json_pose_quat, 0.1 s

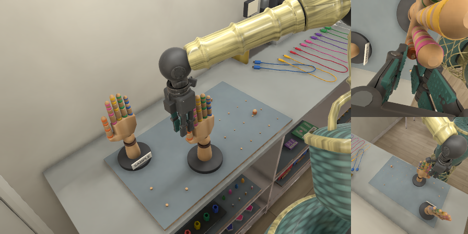R 570 3 256, 0 -1 -100, -99 -12 0, 18. Camera 26 308 892, 64 -33 -69, -54 -83 -11
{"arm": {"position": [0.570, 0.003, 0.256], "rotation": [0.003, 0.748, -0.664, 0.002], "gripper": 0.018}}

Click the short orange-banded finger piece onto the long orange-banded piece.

{"arm": {"position": [0.571, 0.001, 0.253], "rotation": [0.003, 0.748, -0.663, -0.002], "gripper": 0.000}}
